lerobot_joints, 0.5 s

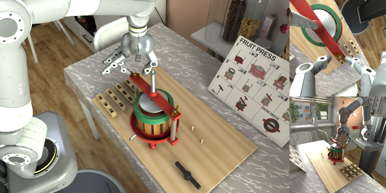R joints 20 12 41 107 -27 80 -155, 488 149 286, -8 4 -100, -90 42 9, 41, tips 0 -31 176, 30 125 157, 0 33 179, -30 125 157. Torso joints 707. Camera 265 -472 899, 24 60 -76, 90 -42 -5
{"j1.pos": 19.6, "j2.pos": 11.8, "j3.pos": 41.3, "j4.pos": 106.8, "j5.pos": -27.4, "j6.pos": 80.3, "j7.pos": -154.7, "grip.pos": 27, "thumb_x.pos": 0.0, "thumb_y.pos": -31.5, "thumb_z.pos": 176.1, "index_x.pos": 30.3, "index_y.pos": 124.6, "index_z.pos": 156.9, "middle_x.pos": 0.0, "middle_y.pos": 32.8, "middle_z.pos": 179.0, "ring_x.pos": -30.3, "ring_y.pos": 124.8, "ring_z.pos": 157.0, "t1.pos": 706.7}

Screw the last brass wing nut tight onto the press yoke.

{"j1.pos": 16.6, "j2.pos": 8.0, "j3.pos": 37.5, "j4.pos": 110.7, "j5.pos": -22.8, "j6.pos": 74.9, "j7.pos": -119.6, "grip.pos": 16, "thumb_x.pos": 0.0, "thumb_y.pos": -26.5, "thumb_z.pos": 176.1, "index_x.pos": 30.3, "index_y.pos": 124.6, "index_z.pos": 156.9, "middle_x.pos": 0.0, "middle_y.pos": 21.9, "middle_z.pos": 178.4, "ring_x.pos": -30.3, "ring_y.pos": 123.9, "ring_z.pos": 157.7, "t1.pos": 706.7}
